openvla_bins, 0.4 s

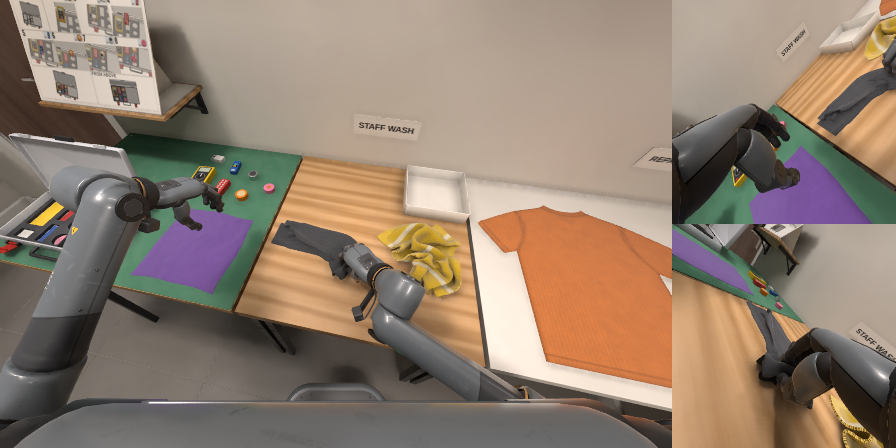R 36 122 683, -15 37 92, -46 -85 27, 2, tips 19 45 118, 25 62 122, 6 65 122, -14 66 121. L -306 -20 595, 4 53 85, -47 76 -45, 44, tips 16 -17 123, 26 -77 125, 6 -77 124, -15 -77 121. Base. Head 0 53. Camera 1436, 0 -61 -80

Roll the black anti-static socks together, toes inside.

126 126 131 128 128 128 0 128 132 127 128 124 127 128 124 128 128 124 128 128 128 128 128 128 128 117 128 128 128 128 128 128 128 128 128 128 128 128 128 128 128 128 128
